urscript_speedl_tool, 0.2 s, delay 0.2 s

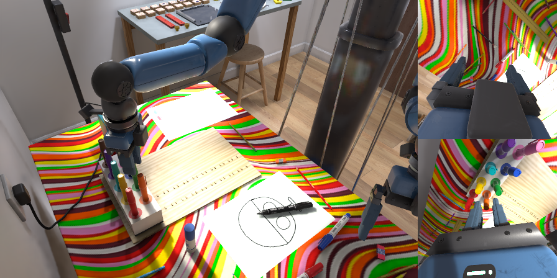R -179 524 487, -1 100 0, 18 0 98, 26. L 314 463 256, -15 94 -31, -91 0 42, 94. Base. Camera 711, 0 67 74, 100 0 0

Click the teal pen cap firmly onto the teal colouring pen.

speedl(in_tool([0.036, 0.006, 0.002, -0.01, 0.00, 0.70]), a=5) # right
rq_move(185) # right
speedl(in_tool([0.000, 0.000, 0.000, 0.00, 0.00, 0.00]), a=5) # left
rq_move(0) # left
set_base([0.000, 0.000, 0.00])
